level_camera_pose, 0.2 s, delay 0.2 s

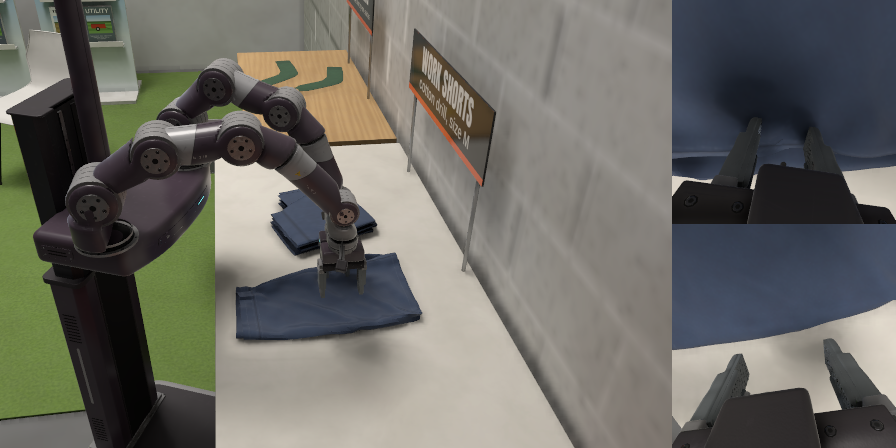R 34 925 1153, 1 100 0, 99 -1 16, 80. L 25 1034 1366, 0 100 1, -99 0 -16, 46. Base. Camera 1857, 1 54 84, 100 -2 0
R508731538501600500599499516080 L506759591500600501401500484046 B500500500

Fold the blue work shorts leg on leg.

L506759592
